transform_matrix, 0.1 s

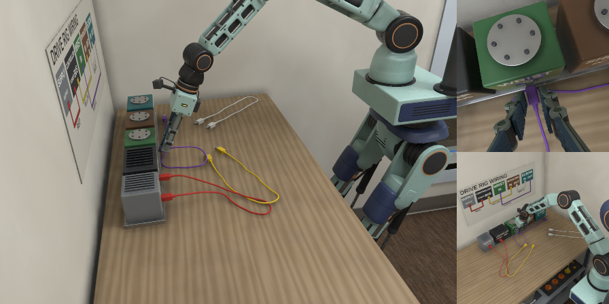R 744 5 59, 41 0 -91, 0 -100 0, 22. Base. Camera 736 1088 649, -14 -85 -51, -98 19 -3
matrix: 0.911 -0.003 0.412 0.744 -0.004 -1.000 0.001 0.005 0.412 -0.003 -0.911 0.059; gripper: 0.022
base: 0.000 0.000 0.000

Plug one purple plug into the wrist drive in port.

matrix: 0.911 -0.003 0.411 0.744 -0.003 -1.000 0.001 0.005 0.411 -0.002 -0.911 0.060; gripper: 0.000
